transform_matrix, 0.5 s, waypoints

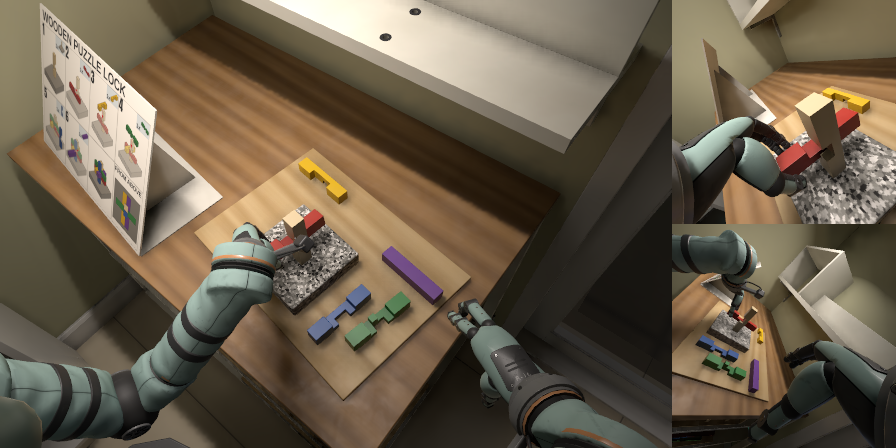R 482 -122 952, 16 25 -95, 52 80 30, 81, tips 13 -10 103, 18 89 104, 3 90 105. L 464 223 832, 33 -6 -94, -20 -98 -1, 38, tips 13 -14 104, 18 -65 106, 3 -65 105. Base. Camera 270 -147 1507, 38 40 -84, 66 -75 -6
right matrix: -0.842 0.515 0.161 0.482 0.540 0.804 0.251 -0.122 0.000 0.298 -0.955 0.952; gripper: 0.081; thumb: 0.013 -0.010 0.103; index: 0.018 0.089 0.104; middle: 0.003 0.090 0.105
left matrix: 0.924 -0.196 0.327 0.464 -0.189 -0.980 -0.056 0.223 0.332 -0.010 -0.943 0.832; gripper: 0.038; thumb: 0.013 -0.014 0.104; index: 0.018 -0.065 0.106; middle: 0.003 -0.065 0.105
base: 0.000 0.000 0.000

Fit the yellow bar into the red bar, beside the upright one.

right matrix: -0.842 0.515 0.161 0.482 0.540 0.804 0.250 -0.122 -0.001 0.298 -0.955 0.952
left matrix: 0.886 -0.409 0.219 0.463 -0.398 -0.913 -0.091 0.238 0.237 -0.006 -0.972 0.872; gripper: 0.046; thumb: 0.013 -0.010 0.104; index: 0.018 -0.068 0.106; middle: 0.003 -0.069 0.105
